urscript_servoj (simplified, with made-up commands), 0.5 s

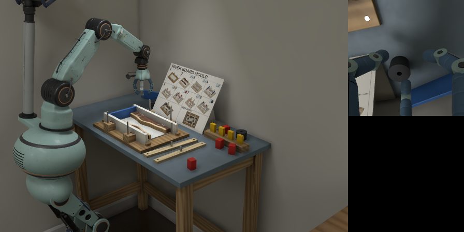R joints -9 32 85 -1 54 -38, 546 93 96, 1 1 -100, 67 74 2, 58, tips 0 -37 146, 32 18 147, -32 19 147. Torso joints 270. Base. Camera -924 -1851 931, 61 70 -37, 75 -66 0
servoj([-0.1607, 0.5648, 1.4756, -0.0138, 0.9453, -0.6639])
rq_move(151)
set_thumb([0.000, -0.037, 0.146])
set_index([0.032, 0.018, 0.147])
set_middle([-0.032, 0.019, 0.147])
set_torso([0.270])
set_base([0.000, 0.000, 0.0000])

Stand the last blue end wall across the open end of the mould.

servoj([-0.2097, 0.9424, 0.7779, -0.0301, 1.1981, -0.1380])
rq_move(150)
set_index([0.032, 0.019, 0.147])
set_base([0.000, 0.000, -0.0001])
